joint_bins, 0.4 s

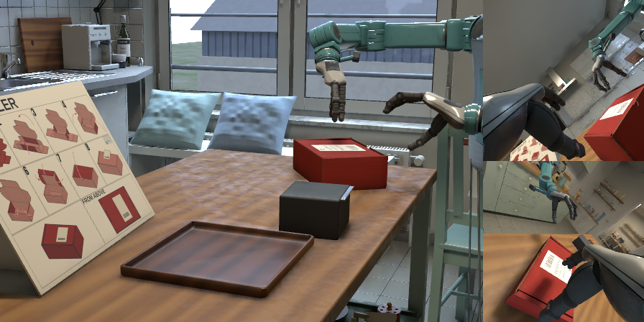R joints 96 37 -87 88 111 -57 -37, 531 -86 994, 1 6 -100, 15 99 6, 94, tips 16 -8 124, 21 99 126, 4 103 125. L joints 41 76 -66 135 -62 -30 123, 465 177 1003, 68 -45 -57, -48 32 -82, 80, tips 15 1 125, 21 -94 125, 4 -94 126. Torso joints 287. Base. Camera 1079 1603 1253, -18 -96 -21, -98 18 0

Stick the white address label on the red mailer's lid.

127 165 141 123 145 121 110 251 128 128 128 128 128 128 128 128 128 128 128 128 128 128 128 128 211 128 128 128 128 128 128 128 128 128 128 128 128 128
